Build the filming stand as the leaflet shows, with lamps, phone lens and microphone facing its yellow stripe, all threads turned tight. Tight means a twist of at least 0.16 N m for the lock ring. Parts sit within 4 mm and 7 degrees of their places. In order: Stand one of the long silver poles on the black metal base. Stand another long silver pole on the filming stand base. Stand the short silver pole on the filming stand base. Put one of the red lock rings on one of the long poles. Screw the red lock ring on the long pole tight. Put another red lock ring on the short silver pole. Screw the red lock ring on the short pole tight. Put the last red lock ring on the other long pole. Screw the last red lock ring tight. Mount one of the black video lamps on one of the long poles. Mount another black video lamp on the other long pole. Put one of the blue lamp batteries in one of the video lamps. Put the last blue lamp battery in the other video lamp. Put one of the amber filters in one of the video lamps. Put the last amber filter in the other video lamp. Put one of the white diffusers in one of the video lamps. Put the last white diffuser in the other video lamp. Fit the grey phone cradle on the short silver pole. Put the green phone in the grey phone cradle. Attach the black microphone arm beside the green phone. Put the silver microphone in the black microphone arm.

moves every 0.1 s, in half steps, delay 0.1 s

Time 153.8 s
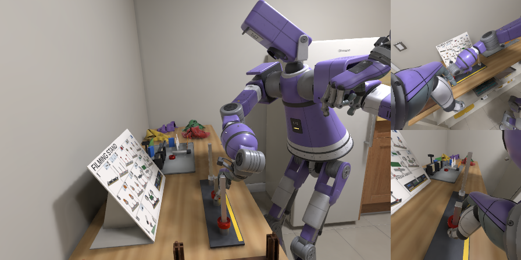C514 R513605426456590504508500600021t516521624i515571626m507544567r490542560e537543469 L596528393502597525600500494030t515484624i515422625m507457574r490460566e662542372

R502500500498488502500t499498500i499503500
R498500504498450502500t499498500i500502500
R496500508500426500500t499497500i500502500
R496500508500412500500t500498500m500500501r500500501e432504574
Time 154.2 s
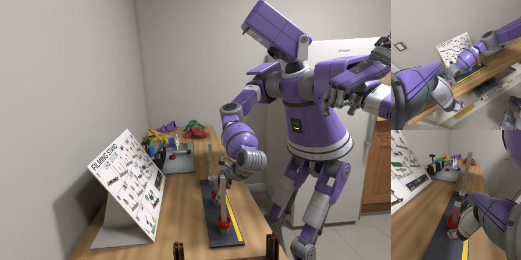C514 R513605426456590497493500600025t515519624i515575626m507544567r490542559e536543469 L596528393502597525600500494030t515484624i515422625m507457574r490460566e662542372

R496500506500398500500m500500504r500499504e429488580
R496500506500390500500m500500506r500499505e427452579
R494500508500388500500m500500505r500499505
R496500508502394498500m500500504
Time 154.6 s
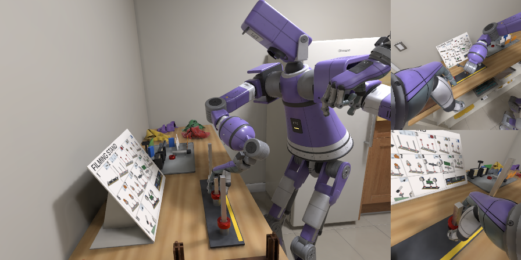C514 R513605426469589467427500568027t515518624i515576626m507544571r490541563e521538485 L596528393501597525600500494030t515484624i515422625m507457574r490460566e662542372

R496500504502402498500
R496500502500416498500t500501500i500498500r500500501
R496498500498434498500t501509499i501491499m500500499r500500499
R496498500498468500500t500502500i500497500m499500500r500500501
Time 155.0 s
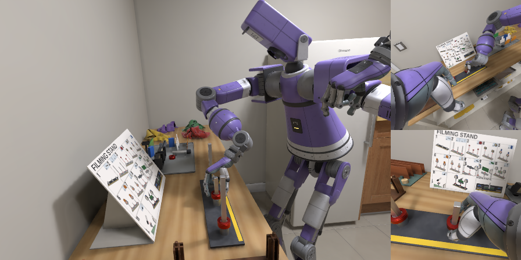C514 R513606427496590456400500508026t515518624i515575626m507544574r490540566e511527501 L596528393501597525600500494030t515484624i515422625m507457574r490460566e662542372

R500500498500510500500t500504499i500495499
R504500498500548500500t500512498i501488498m500500498r500500498
R504500496500572500500t501520496i502481495m500500497e528536433
R506500494500590500500t503520496i502482495r500500497
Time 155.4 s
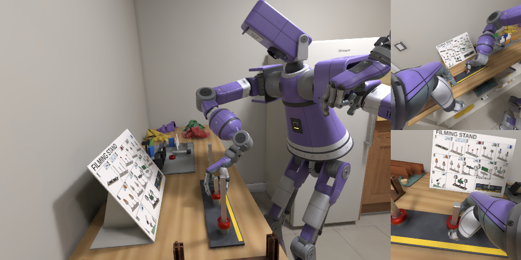C514 R513605427490590457402500522021t514521624i515571625m506544573r490540565e511527502 L596528393502597525600500494030t515484624i515422625m507457574r490460566e662542372

R506500494500604500500m500500497r500500497
R506500490500614500500t505516497i502486497m500500497r500500497e569566414
R504500490500614502500t505514498i501489498m500500497r500500497e579568419
R506502492502610500500t505511498i501490498m500500497r500500497e579540419
